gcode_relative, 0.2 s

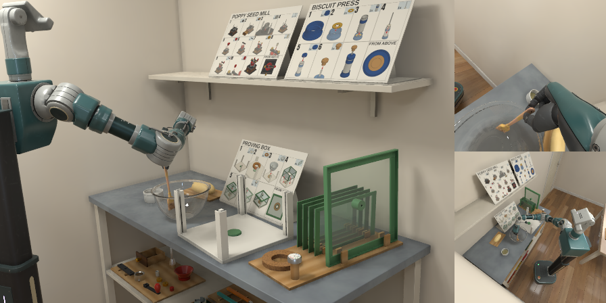R 534 -236 214, -2 5 -100, 28 96 4, 0, tips 15 38 123, 16 54 125, 7 45 63, -10 43 56, -22 41 51. Base. Camera -1130 -1194 710, 90 37 -23, 36 -93 -5

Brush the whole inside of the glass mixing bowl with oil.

G91 G1 X1.9 Y12.0 Z-11.2 A-1.7 B0.8 C0.8 S0.4
